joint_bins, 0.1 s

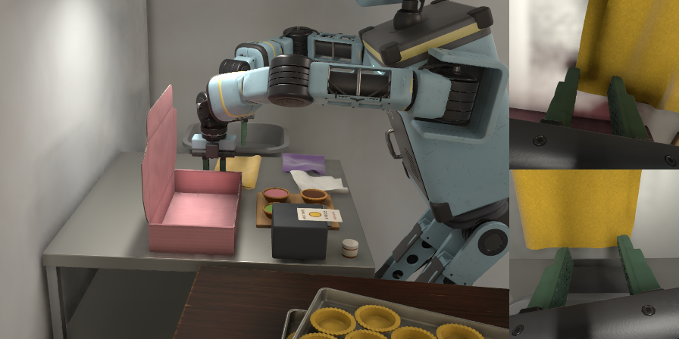R joints 116 38 -101 95 92 -79 -45, 528 -192 58, -1 3 -100, 98 20 0, 45. L joints 120 5 -118 66 109 -68 -37, 568 27 17, -2 -1 -100, -100 5 2, 29. Torso joints 432. Base. Camera 458 1451 580, 0 -94 -35, -100 -1 3

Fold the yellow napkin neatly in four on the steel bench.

127 128 129 127 128 128 122 104 127 128 128 128 127 129 128 67 128 128 128 128
